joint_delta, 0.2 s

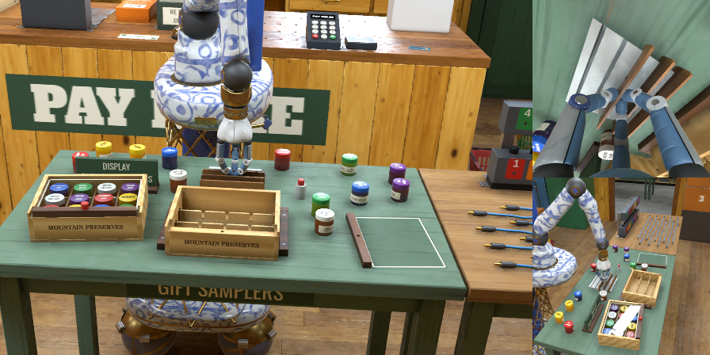R joints -21 37 1 129 -1 15 23, 380 126 42, -1 0 -100, 100 -1 -1, 5, tips 0 -14 147, 7 5 147, -8 5 147. Torso joints 590. Base. Camera 1914 210 760, -90 0 -43, -2 100 4

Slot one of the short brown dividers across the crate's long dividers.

R500496500501500503500495t500505497i493496496m508495496 B500500500
